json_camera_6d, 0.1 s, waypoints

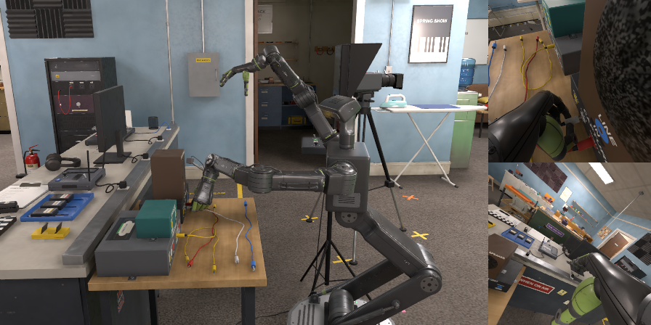R -45 -329 1863, -33 89 31, -93 -37 8, 96, tips 15 -12 123, 21 106 124, 4 106 125, -13 107 122, -28 104 102. L -220 198 1740, -46 76 47, -4 -54 84, 1, tips 17 -36 106, 19 -57 108, 6 -45 62, -10 -43 55, -22 -42 51. Base. Camera 1516, -1 -96 -26
{"right": {"position": [-0.045, -0.329, 1.863], "rotation": [-0.187, 0.260, -0.947, -0.926, -0.369, 0.081], "gripper": 0.096, "thumb": [0.015, -0.012, 0.123], "index": [0.021, 0.106, 0.124], "middle": [0.004, 0.106, 0.125], "ring": [-0.013, 0.107, 0.122], "little": [-0.028, 0.104, 0.102]}, "left": {"position": [-0.220, 0.198, 1.740], "rotation": [-0.888, -0.369, -0.276, -0.038, -0.540, 0.841], "gripper": 0.001, "thumb": [0.017, -0.036, 0.106], "index": [0.019, -0.057, 0.108], "middle": [0.006, -0.045, 0.062], "ring": [-0.010, -0.043, 0.055], "little": [-0.022, -0.042, 0.051]}, "base": [0.000, 0.000, 0.000]}

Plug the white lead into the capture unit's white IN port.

{"right": {"position": [-0.045, -0.329, 1.862], "rotation": [-0.189, 0.265, -0.945, -0.928, -0.363, 0.084], "gripper": 0.096, "thumb": [0.015, -0.012, 0.123], "index": [0.021, 0.106, 0.124], "middle": [0.004, 0.106, 0.125], "ring": [-0.013, 0.107, 0.122], "little": [-0.028, 0.104, 0.102]}, "left": {"position": [-0.222, 0.198, 1.740], "rotation": [-0.883, -0.379, -0.276, -0.033, -0.537, 0.843], "gripper": 0.000, "thumb": [0.022, -0.062, 0.085], "index": [0.025, -0.032, 0.087], "middle": [0.006, -0.046, 0.062], "ring": [-0.010, -0.042, 0.056], "little": [-0.021, -0.041, 0.051]}, "base": [0.000, 0.000, -0.001]}
